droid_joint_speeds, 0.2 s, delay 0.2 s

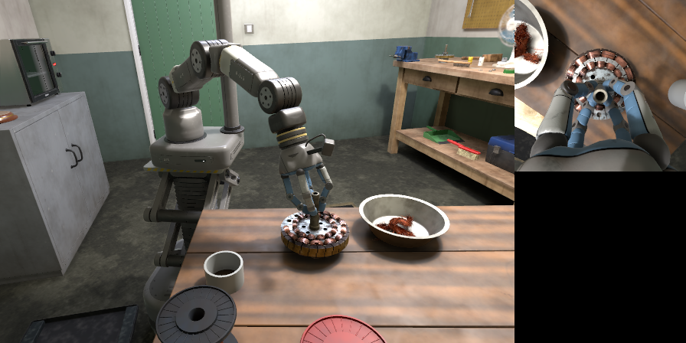R joints -46 60 49 -1 45 136, 465 439 86, 31 32 -90, 6 -95 -31, 9, tips 0 -14 123, 14 0 123, 0 9 122, -9 0 122. Torso joints 126. Camera 1004 438 406, -90 -18 -41, -18 98 -4

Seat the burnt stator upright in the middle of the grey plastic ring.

[-0.01, -0.01, -0.02, 0.00, 0.03, 0.01, 1.00, 0.000, 0.005, -0.010, -0.006, 0.000, -0.010, 0.000, -0.005, -0.010, 0.010, 0.000, -0.010, 0.000]
